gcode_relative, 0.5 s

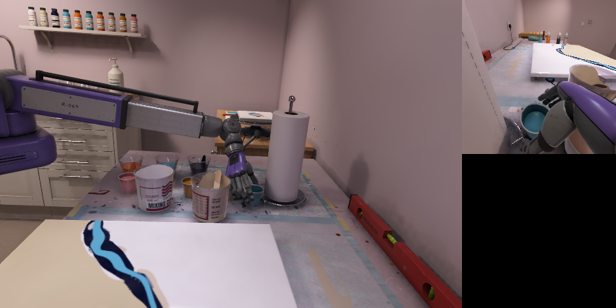R 545 -584 48, 24 -50 -83, -90 -43 0, 80, tips 15 0 122, 21 95 122, 4 95 123, -12 95 120, -28 95 102. Camera -112 -1068 450, 70 63 -33, 68 -73 6

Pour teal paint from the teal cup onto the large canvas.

G91 G1 X0.3 Y0.0 Z-1.6 A0.0 B0.0 C0.0 S70.6
M100 (thumb) -0.1 4.6 -0.7
M100 (index) 0.1 -3.5 0.4
M100 (middle) 0.0 -5.2 0.0
M100 (ring) 0.1 -4.4 0.0
M100 (little) 1.0 -4.2 1.6
